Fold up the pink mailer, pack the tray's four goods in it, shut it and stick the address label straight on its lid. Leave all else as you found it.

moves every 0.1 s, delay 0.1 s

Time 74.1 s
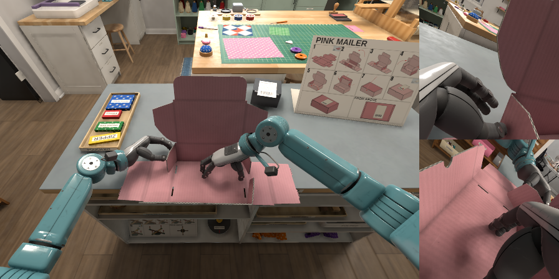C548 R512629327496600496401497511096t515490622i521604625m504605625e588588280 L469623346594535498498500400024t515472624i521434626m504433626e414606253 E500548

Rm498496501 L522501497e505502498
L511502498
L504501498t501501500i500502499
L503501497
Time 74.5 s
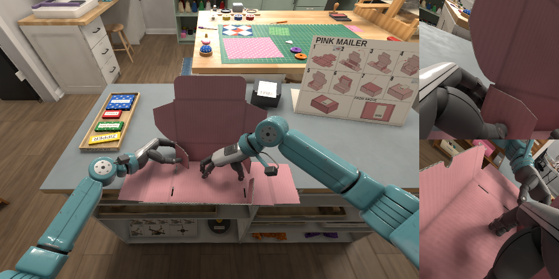C548 R512629327497600496401497511096t515490622i521604625m504605625e588588280 L476624344594535498497500400026t514474624i521432626m504433626e416608251 E500548

Rm499496502 L502501497t501500500
L502501498t501499500i500503499
L504501499i500502500m500501500
L506501500t501494499i500504499m500502499
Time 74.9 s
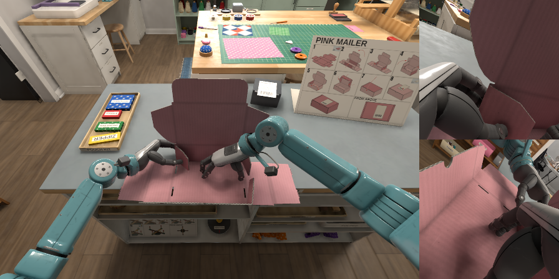C548 R511629327497600496401497511096t515490622i521604625m504605625e588588280 L477624343594535498497500400027t515474624i521432625m504433626e416608250 E500548

Rm499495502 L507500501t501491498i500507499m500504499
L507500502
Rt500505501 L507500502t501495499
L506500502t501499500i500503499
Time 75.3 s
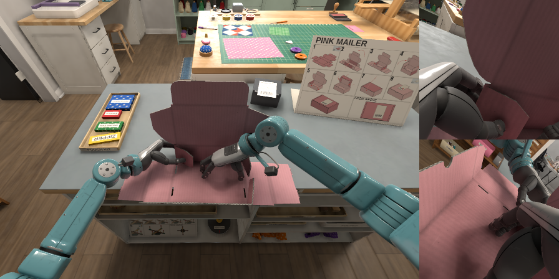C548 R511629327496600496401497511096t515490622i521604625m504605625e588588280 L480624343594535497497500400017t515468623i521435625m504437625e417608250 E500548

Rm499495502 L505500502t500501501i500501500
L504501502t500503501m500499500
L503501502m500500501
L502501502
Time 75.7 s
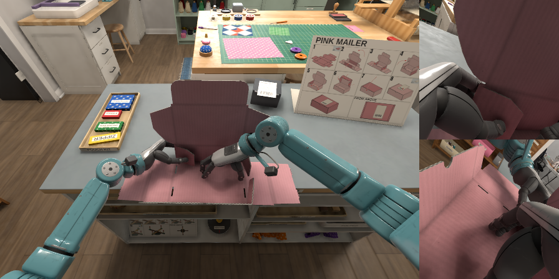C548 R511629327496600496401497511096t515490622i521604625m504605625e588588280 L482624343594535497497500400018t515469624i521435625m504437625e418608251 E500548

Rm499495502 Li500501500
hold
hold
Li500501500
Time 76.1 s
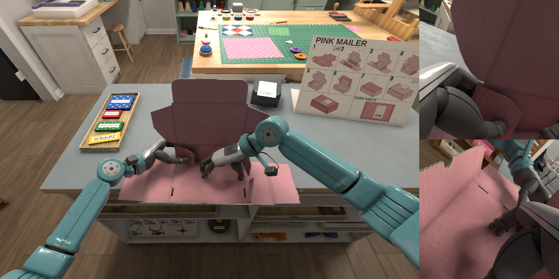C548 R511629327496600496401497511096t515490622i521604625m504605625e588588280 L482624344594535497497500400019t515470624i521435625m504437626e418608251 E500548

hold
Rm499495502
L501502502
hold
